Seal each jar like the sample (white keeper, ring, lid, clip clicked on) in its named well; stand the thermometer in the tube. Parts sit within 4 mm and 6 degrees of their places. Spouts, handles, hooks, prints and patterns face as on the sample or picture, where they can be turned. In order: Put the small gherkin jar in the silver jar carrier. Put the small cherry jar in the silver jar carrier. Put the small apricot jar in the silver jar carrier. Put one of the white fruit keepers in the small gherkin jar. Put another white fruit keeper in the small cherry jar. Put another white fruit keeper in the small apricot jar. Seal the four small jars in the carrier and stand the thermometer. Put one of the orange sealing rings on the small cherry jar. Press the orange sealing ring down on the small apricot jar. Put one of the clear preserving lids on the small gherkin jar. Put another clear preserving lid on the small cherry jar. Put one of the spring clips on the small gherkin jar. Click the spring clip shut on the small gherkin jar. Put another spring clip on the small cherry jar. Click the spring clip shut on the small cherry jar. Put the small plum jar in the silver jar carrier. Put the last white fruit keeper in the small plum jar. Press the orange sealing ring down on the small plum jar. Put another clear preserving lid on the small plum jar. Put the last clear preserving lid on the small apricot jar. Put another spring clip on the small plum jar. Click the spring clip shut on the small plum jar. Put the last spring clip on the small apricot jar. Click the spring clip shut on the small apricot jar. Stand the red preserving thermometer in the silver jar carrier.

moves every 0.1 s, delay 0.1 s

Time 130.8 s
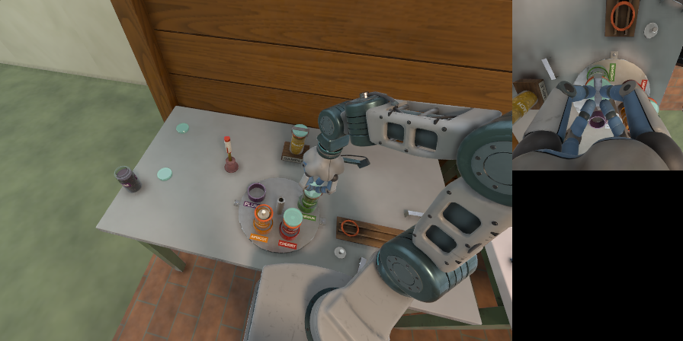C556 R545653343500600500416500446014t500484658i517500657m500517658r483500657e573549289

Rt500505500i495500500m500495500r505500500
Rt500505500i495500500m500495500r505500500e502503499
R500503500t500505500i495500500m500495500r505500500
R501507499t500506500i495500500m500494500r506500500
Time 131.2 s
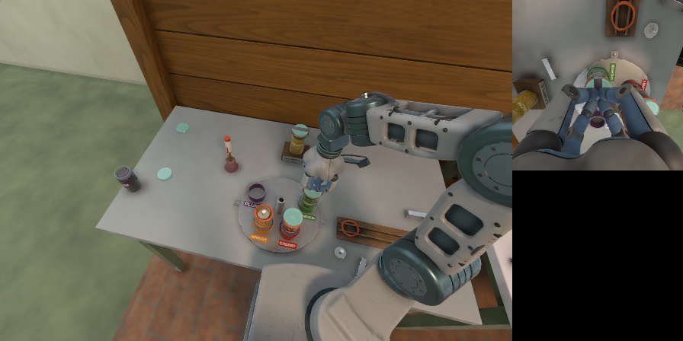C556 R545653343500600500416500446005t500489658i512500658m500512658r488500658e574549289

R500509500i494500499m500494499r507500499
R500510500t500505497i494500497m500494497r506500497
R500513500499499500500t500510495i487500493m500487493r513500493
R500515500t500514493i481500490m500482490r519500490
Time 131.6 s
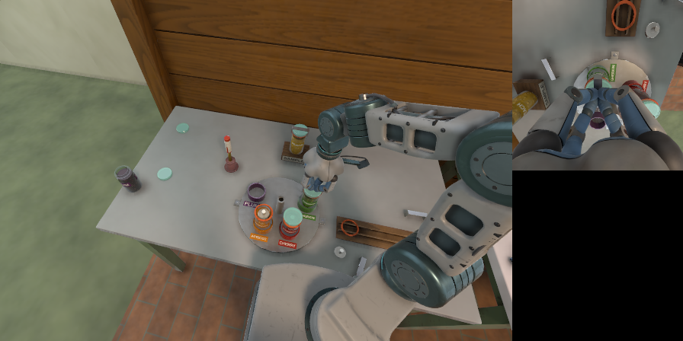C555 R545654343500600501416500446002t500490659i511500658m500511658r489500659e573549290

R500515499t500514493i481500490m500481490r520500490
Ri481500490m500482490r519500490
hold
hold
R500511499
